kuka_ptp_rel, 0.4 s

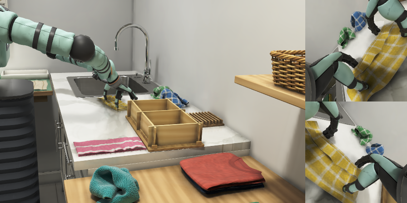R joints 73 30 -90 79 56 -60 94, 553 -41 13, 1 0 -100, 99 17 1, 66, tips 13 0 104, 18 79 105, 3 79 105. L joints 52 33 -62 90 49 -83 92, 528 96 13, 0 0 -100, -100 0 0, 57, tips 12 -3 105, 18 -73 106, 3 -72 105. Torso joints 361. Base. Camera 167 -1450 443, 33 90 -27, 94 -34 3

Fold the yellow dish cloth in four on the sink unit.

R: PTP_REL {A1 1.15, A2 2.06, A3 0.72, A4 4.15, A5 1.50, A6 -3.01, A7 1.74}
R: GRIP(37.8)
R: SET_thumb({thumb_x -0.6, thumb_y 10.6, thumb_z 0.0})
R: SET_index({index_x 0.0, index_y -11.4, index_z 0.1})
R: SET_middle({middle_x 0.1, middle_y -10.6, middle_z 0.1})
L: PTP_REL {A1 0.22, A2 1.49, A3 1.19, A4 3.76, A5 2.23, A6 -3.56, A7 1.33}
L: GRIP(37.7)
L: SET_thumb({thumb_x 0.5, thumb_y -12.3, thumb_z -0.6})
L: SET_index({index_x -0.1, index_y 8.7, index_z -0.5})
L: SET_middle({middle_x 0.1, middle_y 5.7, middle_z -0.4})
